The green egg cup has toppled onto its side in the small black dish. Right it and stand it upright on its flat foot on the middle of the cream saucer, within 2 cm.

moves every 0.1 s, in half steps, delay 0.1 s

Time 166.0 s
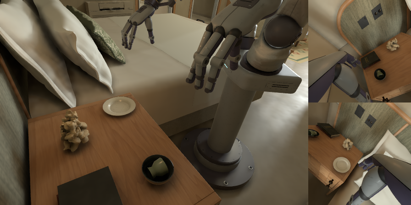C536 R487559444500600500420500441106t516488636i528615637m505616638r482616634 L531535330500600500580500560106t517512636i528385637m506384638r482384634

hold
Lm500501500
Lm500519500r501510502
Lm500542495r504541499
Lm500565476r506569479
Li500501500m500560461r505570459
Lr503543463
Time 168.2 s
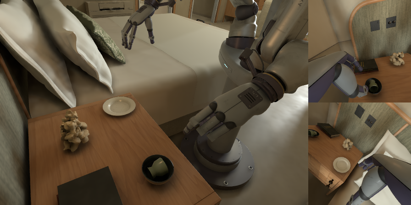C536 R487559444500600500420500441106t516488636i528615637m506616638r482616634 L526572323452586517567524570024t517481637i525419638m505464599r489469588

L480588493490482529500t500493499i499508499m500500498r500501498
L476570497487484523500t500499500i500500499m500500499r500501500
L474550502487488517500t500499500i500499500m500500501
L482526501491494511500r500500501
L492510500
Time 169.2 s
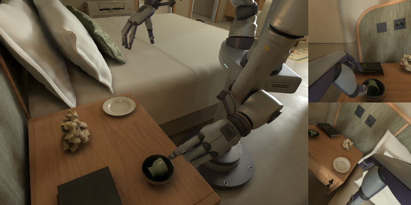C536 R487559444500600500420500441106t516488636i528615637m506616638r482616634 L517592322433574501550544574020t517479637i525419638m505464599r489470588

L465538512t500492499i499507499m500500498r500500499
L468534506t499500500i500501500m500499500r500499500
L470528500t500497500i500502500
L476522495t500492499i499510498m500500499r500500499
L480516493t500499500i500502500m500500501r500501500
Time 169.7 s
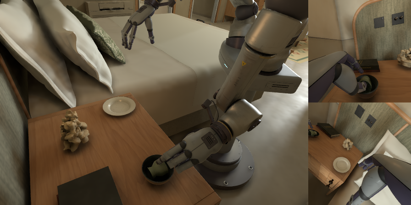C536 R487559444500600500420500441106t516488636i528615637m505616638r482616634 L509601324433574501550544574007t517470637i524429638m506463598r489469588

L488512495t500497499i500503499m500501500
L492508495t500502500i500497501m500500501r500500501
L496504498
Lt500501501
hold
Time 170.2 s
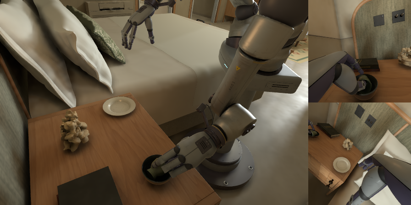C536 R487559444500600500420500441106t516488636i528615637m505616638r482616634 L506604323433574501550544574003t517467636i524431638m506464599r489469588

hold
hold
Lt500496500i500502500
Lt500494500i500504500
Lt500494500i500504500
Lt500494500i500504500
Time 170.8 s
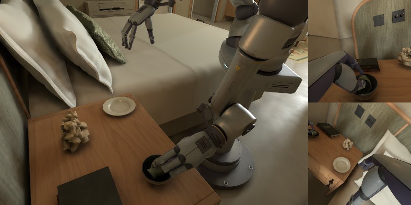C536 R487559444500600500420500441106t516488636i528615637m506616638r482616634 L506604323433574501550544574000t517465637i524433638m505464599r489469589

Lt500494499i500504500
Lt500494499i500505500
Lt499493499i499505500
Lt500496499i500503499m500501499
Lt500489496i499509496m500502495r500501496
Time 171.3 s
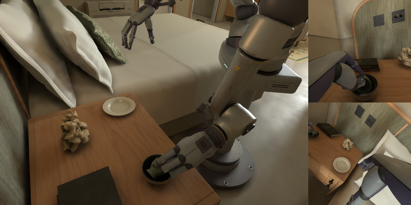C536 R487559444500600500420500441106t516488636i528615637m505616638r482616634 L506604323433574501550544574000t517461637i523438639m505463599r489469589

Lt501484494i499514493r500502495
L500498500m500502495r500502495
L500486500i499513494m500502495r500501495
L498472504498500500500t501485495i499515494m500502495r500501495
L489456517498504502500t499492498i499507498m500502495r500501495
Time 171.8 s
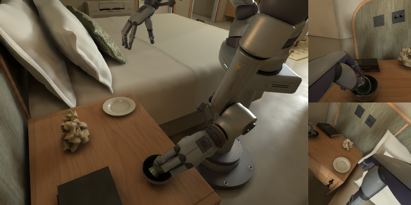C536 R487559444500600500420500441106t516488636i528615637m506616638r482616634 L506603323433574501550544574000t518456636i523442636m506463596r489471583

L480450535500510502500m500502495r500501495
L467460554504520494500m500502495r500501495
L460476567507526486500t500489496i499510496m500502495r500501495
L458484569507528482500t500487495i499512494m500502495r500500495
L458490567507530480500t501484494i499515493m500502495
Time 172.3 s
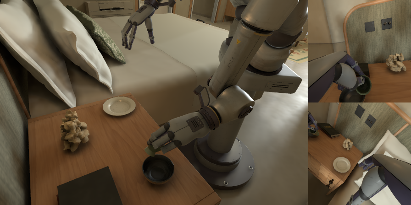C536 R487559444500600500420501441106t516488636i528615637m505616638r482616634 L500592334437577511561541568000t517456636i523442637m506464593r489473575

L460494563505528480500t501482493i499517492m500502495r500499497
L460494563503528478500t501480492i498519491m500502495
L460498565501530478500t502478490i498521489m500502495
L458498565499530478500
L458500567497528478500m500501495
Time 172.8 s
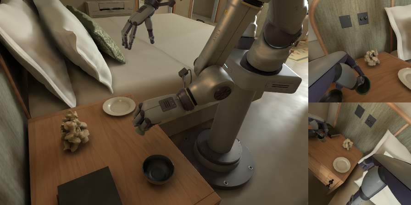C536 R487559444500600500420501441106t516488636i528615637m506616638r482616634 L489591353459587528584524549000t517455636i523443637m506465590r489472571

L460502565495528480500
L460504565495528480500
L460504567493528478500
L460506567491528479500
L460506567489526479500t502482493i498519491m500501495
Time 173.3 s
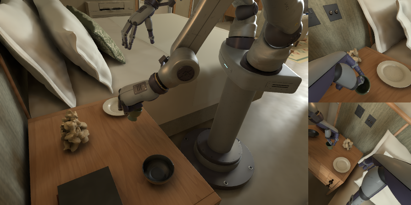C536 R487559444500600500420501441106t516488636i528615637m505616638r482616634 L479592372486594530597507524000t516454635i523443637m505465589r489472571

L460510565487524479500t502484494i499516492
L458510567485526479500t502487496i499513494
L460514571485526479500t501492498i499508497m500501495
L460516569483524481500m500501495
L456524571483520483500t501491497m500501495
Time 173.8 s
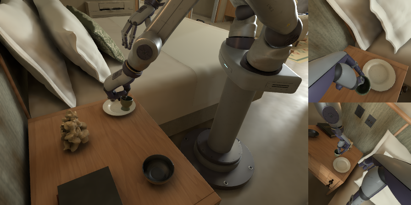C536 R487559444500600500420500441106t516488636i528615637m506616638r482616634 L469595390512598518599488500000t516455636i523443637m506465587r489472571

L457530577485518487500t501490497i499510496
L468534558492512493500
L478534535496508496500m500501496
L491522515
L498508504
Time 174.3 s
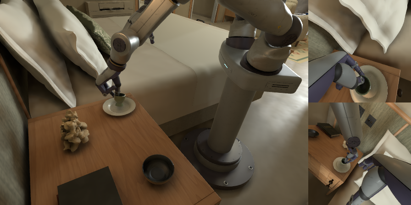C536 R487559444500600500420500441106t516488636i528615637m505616638r482616634 L461603406524597504596476488000t516455636i523442637m505465584r489472571

hold
Lm500502497
L500498498502500500500
L498498496504500500500
L498500496506498498500
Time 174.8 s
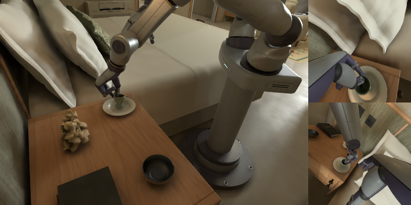C536 R487559444500600500420500441106t516488636i528615637m505616638r482616634 L460604406524597505596477487000t516455636i523442637m505466582r489472571

L500498496512498495500t502490497m500501496
L500498496518500495500
L498498494524500493500
L496496494527500490500
L496496494526500492500t502488495i499513494m500501497
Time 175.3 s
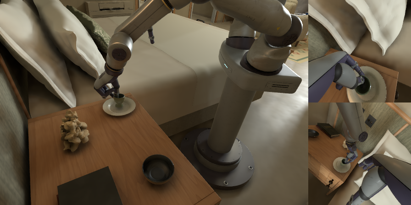C536 R487559444500600500420500441106t516488636i528615637m505616638r482616634 L460604406528594518595474484000t516455636i523442637m505467582r489472571

L496498496522500495500t502490497i499510496
hold
hold
hold
hold
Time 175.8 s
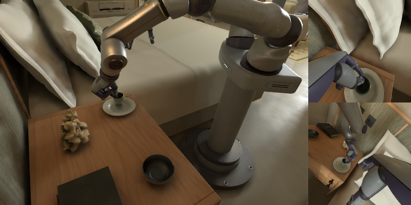C536 R487559444500600500420500441106t516488636i528615637m506616638r482616634 L460603405532589532594473480000t516455637i523442637m505467582r489472571

hold
L500502500
L500506500
L502508498500500498500
L502510498
L500510500500500498500
L500508500
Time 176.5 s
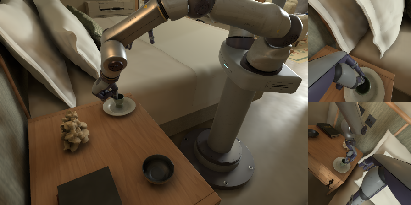C536 R487559444500600500420500441106t516488636i528615637m505616638r482616634 L460605405533589532594472480000t516455637i523442637m505467582r489472571

L502508500
L502510500
L500510500
L500510500
L502500500t502487495i499513494
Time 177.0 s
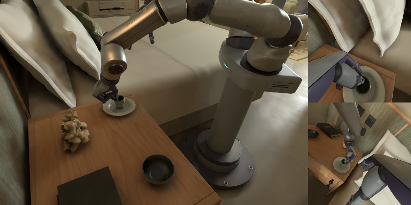C536 R487559444500600500420500441106t516488636i528615637m506616638r482616634 L460607405533589532594472480000t517455637i523442637m506467582r489472571

hold
Lt503487495
Li499512495
hold
hold
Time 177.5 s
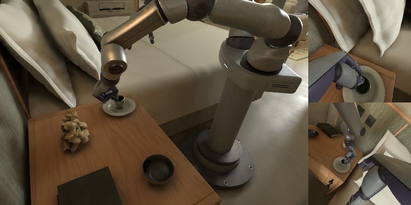C536 R487559444500600500420500441106t516488636i528615637m506616638r482616634 L460607405534589532594472480000t516455636i523443637m505467581r489472571

Lt501494498i499506497m500501499
Lt500501500i500501500m500500501
Li500499500m500500499
Lt500501500i500498500m500500499
Lt500502500i500498500
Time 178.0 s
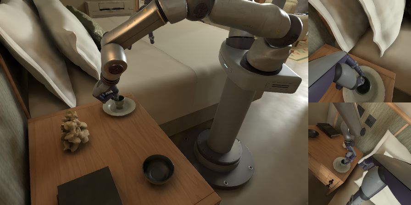C536 R487559444500600500420500441106t516488636i528615637m506616638r482616634 L460607405534589532594472480000t516457637i523442638m506467582r489472571

Lt500503500i500497500
Lt500506500i501494500m500499504r500500507
Lm500498511r500499510
Lm500498511r500499510
Lm500499506r500498510
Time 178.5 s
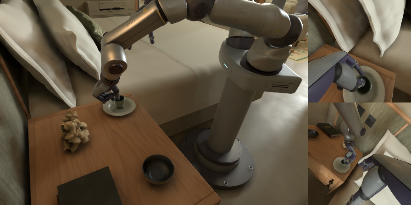C536 R487559444500600500420500441106t516488636i528615637m506616638r482616634 L460607405534589532594472480000t516462637i524436637m506466585r489472576

L500490500m500499504r500498508
L500472500m500499504
L502448496r500499503
L503430488m500499504
L510424473m500499503
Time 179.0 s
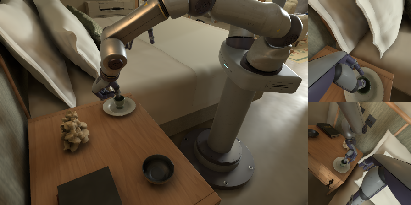C536 R487559444500600500420501441106t516488636i528615637m506616638r482616634 L461601405533589532594472480000t517463637i524434637m506465594r489469587

L517432455m500499503
L521450447m500499503
L519472455
L512486471
hold
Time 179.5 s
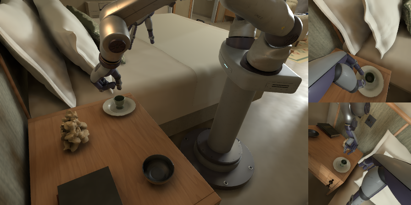C536 R487559444500600500420500441106t516488636i528615637m505616638r482616634 L465585394533589532594472480000t517464637i524434637m505464598r489469588

L500500498
L500500500
hold
hold
hold
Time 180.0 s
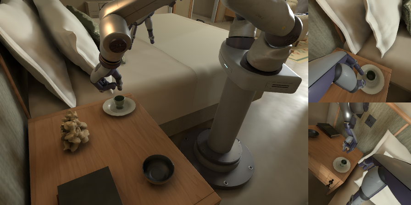C536 R487559444500600500420500441106t516488636i528615637m505616638r482616634 L465585392533589532594472480000t517464637i524434637m506463598r489469588

hold
hold
hold
hold
hold
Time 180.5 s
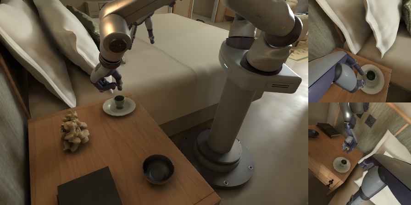C536 R487559444500600500420500441106t516488636i528615637m506616638r482616634 L465585392534589532594472480000t517464637i524434637m505463598r489469588

done
